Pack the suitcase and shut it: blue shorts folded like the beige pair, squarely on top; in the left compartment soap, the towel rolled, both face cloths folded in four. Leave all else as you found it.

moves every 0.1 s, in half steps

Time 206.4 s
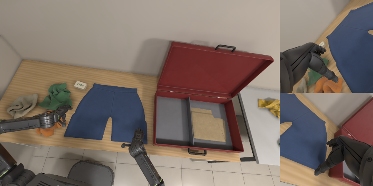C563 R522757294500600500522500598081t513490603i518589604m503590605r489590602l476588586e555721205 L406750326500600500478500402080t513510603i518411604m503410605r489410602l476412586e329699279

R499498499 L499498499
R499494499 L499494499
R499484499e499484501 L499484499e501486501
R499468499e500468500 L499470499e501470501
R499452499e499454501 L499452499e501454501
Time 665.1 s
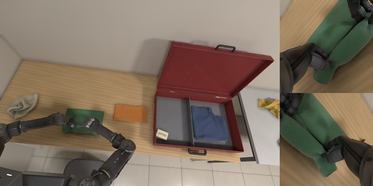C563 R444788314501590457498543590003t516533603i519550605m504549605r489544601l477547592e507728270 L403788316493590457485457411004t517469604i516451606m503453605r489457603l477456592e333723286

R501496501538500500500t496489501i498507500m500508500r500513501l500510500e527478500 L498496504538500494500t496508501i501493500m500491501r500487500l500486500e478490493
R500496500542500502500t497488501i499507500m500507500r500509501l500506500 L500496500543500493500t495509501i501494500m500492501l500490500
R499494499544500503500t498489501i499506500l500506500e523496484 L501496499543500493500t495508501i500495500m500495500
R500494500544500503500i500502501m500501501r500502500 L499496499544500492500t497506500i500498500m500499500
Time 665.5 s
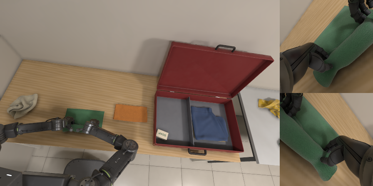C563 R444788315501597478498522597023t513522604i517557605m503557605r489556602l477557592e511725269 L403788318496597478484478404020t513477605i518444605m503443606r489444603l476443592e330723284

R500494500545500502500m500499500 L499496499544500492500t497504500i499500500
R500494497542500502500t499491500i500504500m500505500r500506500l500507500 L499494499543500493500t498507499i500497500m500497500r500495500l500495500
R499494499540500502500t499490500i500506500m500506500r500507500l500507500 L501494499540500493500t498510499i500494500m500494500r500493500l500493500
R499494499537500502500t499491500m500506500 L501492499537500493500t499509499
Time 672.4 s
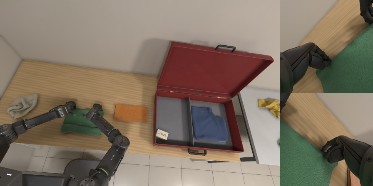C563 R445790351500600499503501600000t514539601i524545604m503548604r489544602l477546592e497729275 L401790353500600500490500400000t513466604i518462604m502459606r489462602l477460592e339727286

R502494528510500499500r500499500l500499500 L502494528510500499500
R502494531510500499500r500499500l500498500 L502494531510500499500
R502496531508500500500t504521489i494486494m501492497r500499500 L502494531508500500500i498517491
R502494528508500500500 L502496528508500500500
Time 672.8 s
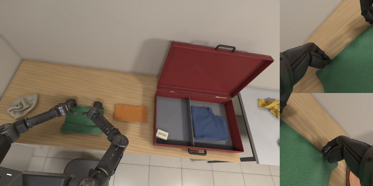C563 R445789356500600504503496600000t512539601i520546605m503548604r489543602l477544592e495728277 L402789358501600505490505401000t512462603i518459605m503459607r489462602l477460592e341726287

R502496520i496485493r500499500 L501496521
Rt506521488i500482492m501491497r500499500
Rm501490496l500499500
Rt503522487i494484492r500499500
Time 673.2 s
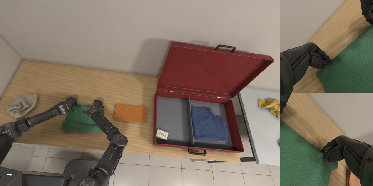C563 R445789359500600507503493600000t512540601i520546605m503548605r489542602l477543592e494728277 L402789361501600507490507401000t512462603i518460605m503459607r489462602l477460592e343726288

Ri496483492r500499500
hold
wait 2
R500480492e511490506 L499480493499500499500e491488508
R501462486497500500500 L498462486497500500500
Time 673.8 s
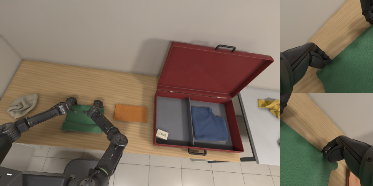C563 R445788358500600507503493600000t512539601i521546605m503548605r489541602l477542592e495728277 L402788361501600507490507401000t512462603i518460605m503459607r489462602l477460592e343726288

R499446482494500500500 L498446483494500500500
R501440480 L497440479493500501500
R501436475494500500500 L498438474493500501500
R500436470494500500500 L498436469493500501500
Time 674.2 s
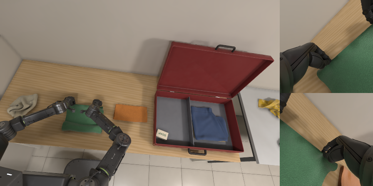C563 R445779355500600504503496600000t512539601i521546605m503548605r489541602l477542592e499725278 L402779358500600504490504401000t512462603i518460605m503459607r489462602l477460592e338723289

R499434466492500500500 L499434466493500501500
R499434463 L497434465
R499438457494500500500 L497438459
R498442453e527480497 L496442455497500500500e472478499
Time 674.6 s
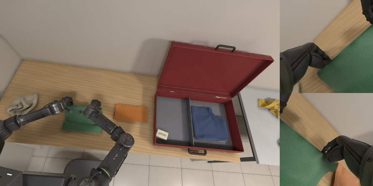C563 R445769349500600501503499600000t512539601i521546605m503548605r489541602l477542592e503722277 L401769352500600501490501400000t512462603i518460605m503459607r489462602l477460592e334720289

R498446450e527480497 L496446449e472478499
R498448448e530474500 L495448447e472470502
R498454445500500500500e531468501 L497454443500500500500e470468503
R497460440503500500500e533464500 L497460440503500500500e470462506
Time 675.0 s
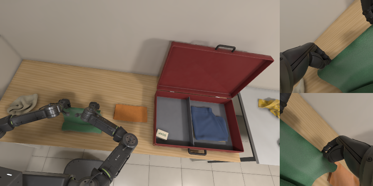C563 R444761341500600501503499600000t512539601i521546605m503548605r489541602l477542592e508718277 L401761344501600501490501400000t512462603i518460605m503459607r489462602l477460592e329715289

R498466439504500499500e531462501 L497466438e470460503
R497470440504500499500e530460503 L495468439506500500500e474462505
R499478455503500500500e520470504 L496478455503500500500e483472502
hold
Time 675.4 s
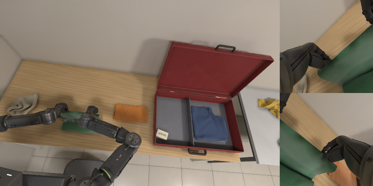C563 R444756333500600504503496600000t512539601i521546605m503548605r489541602l477542592e513713277 L400756335501600504490504401000t512462603i518460605m503459607r489462602l477460592e324710289

hold
hold
hold
hold
hold
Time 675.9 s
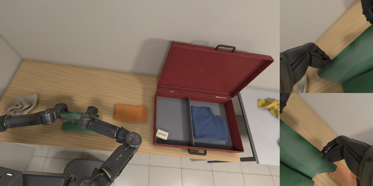C563 R444756332500600504503496600000t512539601i521546605m503548605r489541602l477542592e514712277 L400756335501600504490504401000t512462603i518460605m503459607r489462602l477460592e324709289

B496500500
B483500500
B468500500
B456500500
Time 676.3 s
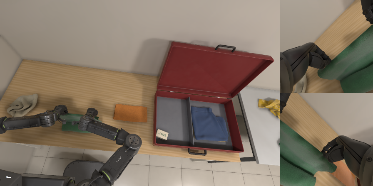C563 R444757327500600503503497600000t512539601i521546605m503548605r489541602l477542592e513712270 L400757330501600503490503401000t512462603i518460605m503459607r489462602l477460592e323709283

B453500500
B458500499
B472500499
B488500500
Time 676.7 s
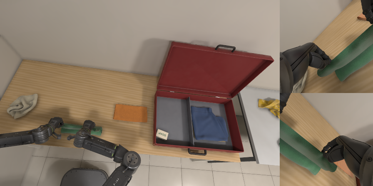C563 R442755307500600504503496600000t512539601i521546605m503548605r489541602l477542592e512712253 L399755310501600504490504401000t512462603i518460605m503459607r489462602l477460592e322709266

hold
hold
hold
hold
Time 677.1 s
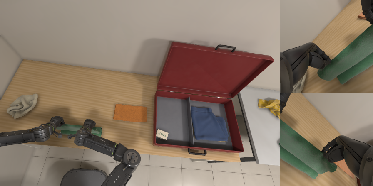C563 R442757309500600503503497600000t512539601i521546605m503548605r489541602l477542592e512712253 L399757312501600503490503401000t512462603i518460605m503459607r489462602l477460592e322709266

hold
hold
hold
hold
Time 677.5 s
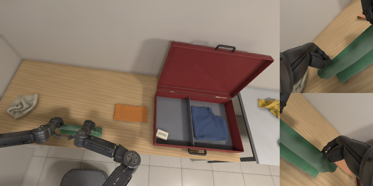C563 R442756308500600504503496600000t512539601i521546605m503548605r489541602l477542592e512712253 L399756311501600504490504401000t512462603i518460605m503459607r489462602l477460592e322709266

hold
hold
hold
R499502482503500500500e506494497 L499500482504500499500e494494500
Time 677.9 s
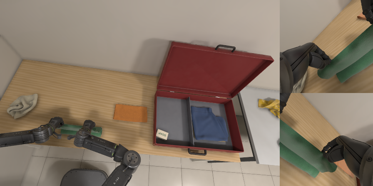C563 R442756308500600504503496600000t512539601i521546605m503548605r489541602l477542592e512712253 L399756311501600504490504401000t512462603i518460605m503459607r489462602l477460592e322709266

R499504463508498500500e513486496 L497504465507502499500e487486498
R498506450511498500500e518474499 L498506450510502499500e485482498
R497508443513496499500e517466504 L497508443511504500500e485484498
R498516445510496499500e513472505 L497516443510504499500e489496494
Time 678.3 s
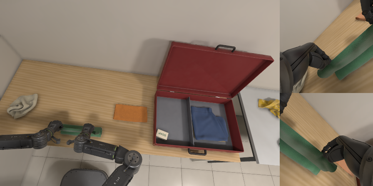C563 R442757302500600509502491600000t512539601i521546605m503548605r489541602l477542592e515709253 L398757305501600508489509401000t512462603i518460605m503459607r489462602l477460592e320707265

R498526448507496499500e507484502 L495526447508504500500e492506491
R499534449506498500500e503494500 L495536450507502499500e495510491
R498540450506498500500e500496503 L496540452506502500500e499506496
R499544455e496502501 L498546456e502510496
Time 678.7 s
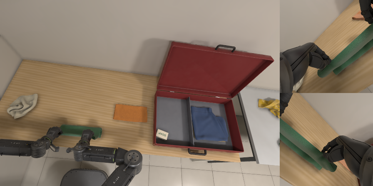C563 R442762294500599514500486599000t512539601i521546605m503548605r489541602l477542592e516707253 L398762297502599513488513402000t512462603i518460605m503459607r489462602l477460592e319708264

R499548460e494512497 L497548459e505518493
R499552463e493524493 L499552463e503526489
R499554466 L499554466e505530487
R498554472 L498554472e503528489
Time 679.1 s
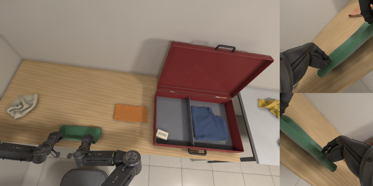C563 R441770288500599514500486599000t512539601i521546605m503548605r489541602l477542592e514710252 L397770291502599514487514402000t512462603i518460605m503459607r489462602l477460592e320711263

R499554479 L498554480
R499552484 L499554484
R500552489 L498552489
R500546497 L499546496
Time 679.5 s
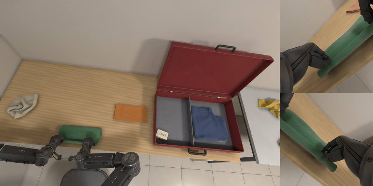C563 R441779286500599514500486599000t512539601i521546605m503548605r489541602l477542592e513714250 L397779288502599514487514402000t512462603i518460605m503459607r489462602l477460592e321716261

R501540504 L498540504
R502534511 L500536511
R502534514e490506504 L499534514
R501534516 L501532516
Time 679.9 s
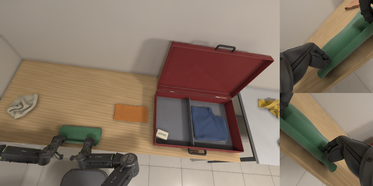C563 R441786287500599514500486599000t512539601i521546605m503548605r489541602l477542592e512717250 L397786290502599514487514402000t512462603i518460605m503459607r489462602l477460592e322719260

R501530516 L499530514e513506505
R501522510 L500522508
L500512506
hold
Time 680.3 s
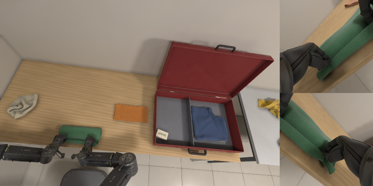C563 R441790289500599514500486599000t512539601i521546605m503548605r489541602l477542592e510718250 L397790292502599514487514402000t512462603i518460605m503459607r489462602l477460592e324719260

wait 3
Lt505475485r500499500
Rt503515493i496488495m501494497r500503500l500502500 Lt503483491i498511495m501506495r500496501l499497500
Rt501499500i497498498m501500499r500506500l500505500 Lt502499498i500498499m500496497r500489501l499491500
Rt501488503i498506500m501505500r500510500l500511500 Lt500511502i500490501m500489500r500489500l500488500
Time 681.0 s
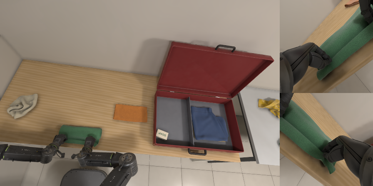C563 R441790289500599514500486599000t512539602i519547606m503548605r489543602l477544592e510718250 L397790292502599514487514402000t513461602i521460605m503457606r489458603l476457592e324719260

Rt501486503i498507500m501505500l500509500 Lt500514502i497489500m500489499r500489500
Rt501484504m501504500r500507500l500505500 Lt500515502i498488500m500492500
Rt500492501i499503500m500502500l500504500 Lt500511501i499494500r500496500l500496500
Rt500498500i500501500 Li500498500
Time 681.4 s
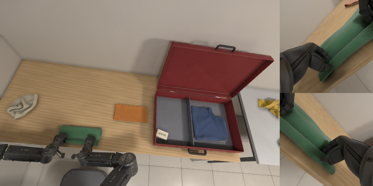C563 R441790289500599514500486599016t513524605i517553606m504553605r489552602l477553592e510718250 L397790292502599514487514402016t513476604i518447605m503447605r489448603l477447592e324719260

Ri500499500 Lt500499500
Rt500502500i500499500 Lt500497500i500501500m500501500
Rm500499500
Lt500498500
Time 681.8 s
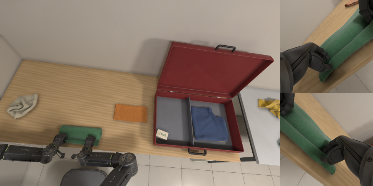C563 R441790289500599514500486599014t513526605i517553606m503553605r489553602l477555592e510718250 L397790292502599514487514402015t513475604i518447605m503448605r489447602l476445592e324719260

Rt500498500i500503500m500502500r500503500l500502500 Lt500503500i500496500m500496500r500496500l500496500
R500498500t500496500i500504500m500504500r500504500l500504500
R500496500 L500494500
R500490500 L500490500
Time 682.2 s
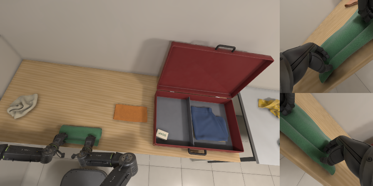C563 R441790289500599514500486599021t513523605i518556606m503556605r489557602l477559592e510718250 L397790292502599514487514402021t512478604i518444605m503444605r489443602l476442592e324719260

R500484500 L500484500
R500474503497500500500 L500476503
R501466507 L500468506497500500500
R501460513494500500500 L501460513494500500500
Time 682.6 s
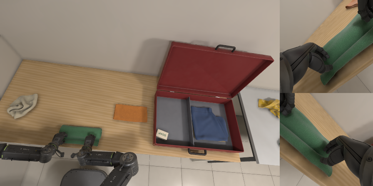C563 R441786290500599513500487599022t513522605i518557606m503557605r489557602l477559592e511717251 L397786293502599513487513402022t512478604i518443605m503443605r489443602l476441592e323718261

R501460518494500500500 L501458518493500501500
R502462528493500501500e503466519 L502462528493500501500
R501468537492500500500 L503466535493500501500
R502472547492502500500 L504472545493498501500e508470523
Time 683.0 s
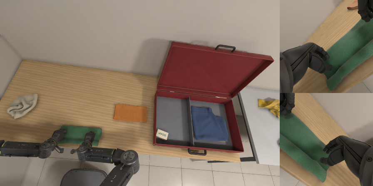C563 R442780295500600509500491600022t513522605i518557606m503557605r489557602l477559592e512712253 L398780297501600509487509401022t512478604i518443605m503443605r489443602l476441592e322714263

R502476552492502500500 L504476551493498501500e512470525
R503478554493502501500 L503480557492498500500
R503480554493502501500 L503480554493498501500
R503486538 L503484538494498500500
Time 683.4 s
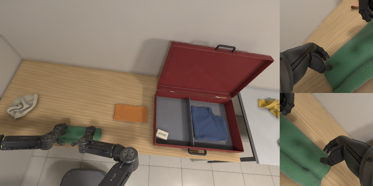C563 R442777304500600504501496600022t513522605i518557606m503557605r489557602l477559592e511708256 L398777306500600504488504401022t512478604i518443605m503443605r489443602l476441592e324710267

hold
R500496506
L500498500
hold
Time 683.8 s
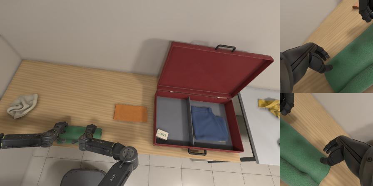C563 R442776305500600504501496600022t513522605i518557606m503557605r489557602l477559592e510707257 L398776308501600503489503401022t512478604i518443605m503443605r489443602l476441592e325709267

hold
R498522489496500498500 L502522487496500501500
R494540479493500498500 L504540480493500501500
R494546479 L504546480
R496536487 L502536487
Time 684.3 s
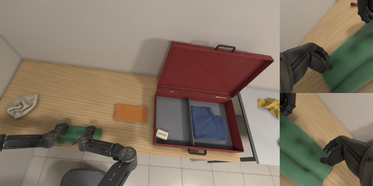C563 R442781303500600501501499600022t513522605i518557606m503557605r489557602l477559592e509709257 L399781306500600500489500401022t512478604i518443605m503443605r489443602l476441592e326711267

R499526496 L500526494
R500520500 L500520500
R501512513 L500512511e510498507
R500506524 L502506523
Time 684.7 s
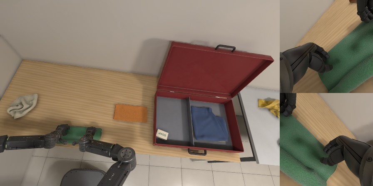C563 R441785303500600500501500600022t513522605i518557606m503557605r489557602l477559592e508712257 L399785306500600500489500401022t512478604i518443605m503443605r489443602l476441592e327713266

R501502534e488490514 L501500534
R503500538 L503500538
R503498538 L503498541
R503498538500500500500 L501498540
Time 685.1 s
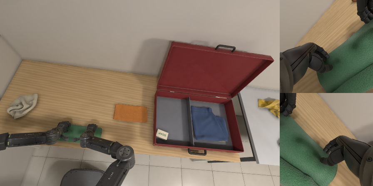C563 R442785309500600500501500600022t513522605i518557606m503557605r489557602l477559592e506710259 L399785312500600500489500401022t512478604i518444605m503443605r489443602l476441592e329712268

R503498538 L503498538
R503498538 L503498538
R501498540 L503498538
R501498540 L501498540
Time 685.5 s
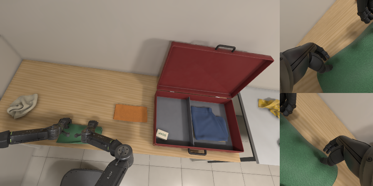C563 R442785316500600500501500600022t513522605i518557606m503557605r489557602l477559592e504710260 L400785319500600500489500401022t512478604i518444605m503443605r489443602l476441592e332711270

R503498541 L501500540
R504498540 L501500540
R503498538 L503498538
R501498537e480494513 L503498538
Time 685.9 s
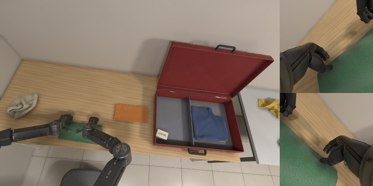C563 R443785323500600500501500600022t513522605i518557606m503557605r489557602l477559592e501710262 L400786325500600500489500401022t513478604i518444605m503443605r489443602l476441592e335711271

R501498534504500502500e481496512 L503496535504500499500
R503498533508500500500 L503498533508500500500
R502498531511500500500 L500498530513500499500
R502498528513500499500 L500498527513500499500e513500505
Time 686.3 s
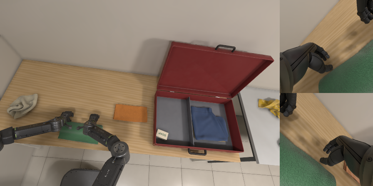C563 R443785329500600503501497600022t513522605i518557606m503557605r489557602l477559592e499709263 L401785331500600503489503401022t513478604i518444605m503443605r489443602l476441592e337711272

R501498518 L501498518
hold
hold
hold
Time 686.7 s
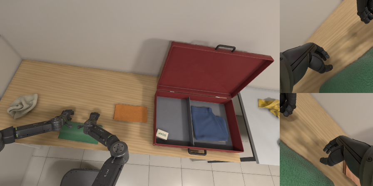C563 R443785331500600507501493600022t513522605i518557606m503557605r489557602l477559592e498710263 L401785334501600507489507401022t513478604i518444605m503443605r489443602l476441592e338711273

hold
R500490497499500501500 L499488496
R502480493497500500500 L497480494497500500500
R502472487494500500500 L496472487494500500500
R502472476494500500500 L497472479493500501500
